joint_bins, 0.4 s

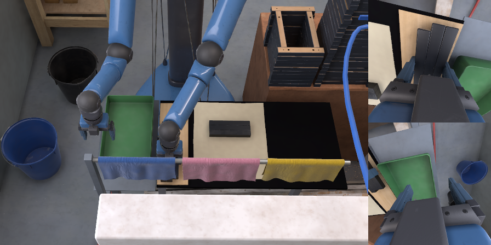R joints 13 24 91 0 -115 -13, 550 -322 143, 0 0 -100, 0 -100 0, 94. L joints -28 43 36 0 -79 28, 589 -58 21, 0 0 -100, 0 -100 0, 68. Torso joints 560. Base. Camera 1361 -18 1542, -53 1 -85, 0 100 1

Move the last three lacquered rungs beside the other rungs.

128 128 128 128 128 128 255 129 119 156 128 109 122 135 128 128 128 128
